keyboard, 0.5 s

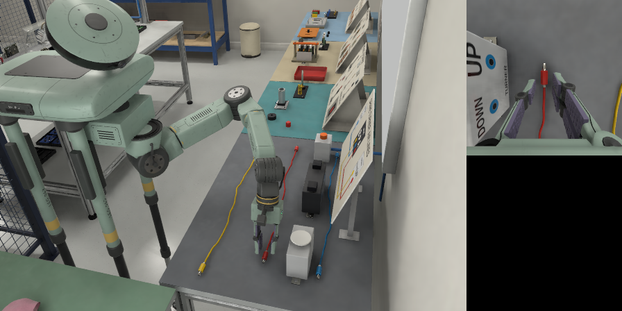R 34 885 840, -7 97 -23, -96 0 29, 31. Base. Camera 918, -4 55 83, 100 7 0

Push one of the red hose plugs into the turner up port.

> d1 f8 w1
